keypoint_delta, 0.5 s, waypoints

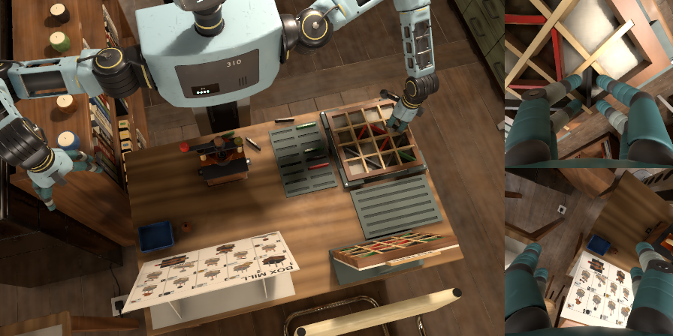R -439 879 308, 0 100 0, 73 0 68, 112, tips 19 -66 131, 19 66 131, -19 66 131, -19 -66 131. L 447 1195 615, -1 100 -2, 51 2 86, 17, tips 19 17 131, 19 -17 131, -19 -17 131, -19 17 131. Base. Camera 1232, -2 93 36, 100 2 0

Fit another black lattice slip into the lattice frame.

R500500500r500500500 L492489489500499499504500507t500500500i500500500m500500500r500500501 B500500500
